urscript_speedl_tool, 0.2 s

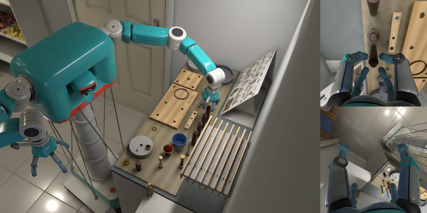R -383 907 525, 0 100 0, 61 0 79, 126, tips 0 -73 123, 72 0 123, 0 72 123, -72 0 123. L 271 1143 986, 0 100 0, -96 0 -30, 37, tips 0 26 123, 25 0 123, 0 -25 123, -25 0 123. Base. Camera 1279, 1 76 65, 100 -1 0

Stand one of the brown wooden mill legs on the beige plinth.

speedl(in_tool([0.000, 0.000, 0.000, 0.00, 0.00, 0.00]), a=5) # right
rq_move(0) # right
set_thumb([0.000, 0.000, 0.000]) # right
set_index([0.000, 0.000, 0.000]) # right
set_middle([0.000, 0.000, 0.000]) # right
set_ring([0.000, 0.000, 0.000]) # right
speedl(in_tool([0.000, -0.002, 0.082, 0.00, 0.00, 0.00]), a=5) # left
rq_move(197) # left
set_thumb([0.000, -0.012, 0.000]) # left
set_index([-0.013, 0.000, 0.000]) # left
set_middle([0.000, 0.011, 0.000]) # left
set_ring([0.013, 0.000, 0.000]) # left
set_base([0.000, 0.000, 0.00])
